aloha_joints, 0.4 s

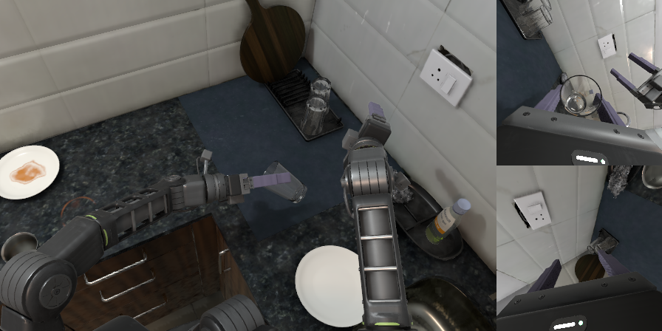R joints -2 -55 -27 115 115 -45 124, 241 -656 349, 59 -67 -45, -17 44 -88, 85. L joints -46 57 12 82 89 41 110, 297 -479 198, -28 -95 -14, -56 4 83, 73. Torso joints 540. Camera -87 -102 1002, 47 -34 -82, -54 -84 4
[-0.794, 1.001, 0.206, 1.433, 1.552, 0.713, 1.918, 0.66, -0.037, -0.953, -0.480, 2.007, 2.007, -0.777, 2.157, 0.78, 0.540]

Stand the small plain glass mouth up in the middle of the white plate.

[-0.905, 0.982, 0.191, 1.440, 1.376, 0.718, 1.877, 0.57, -0.017, -0.947, -0.472, 1.983, 2.001, -0.789, 2.166, 0.78, 0.540]
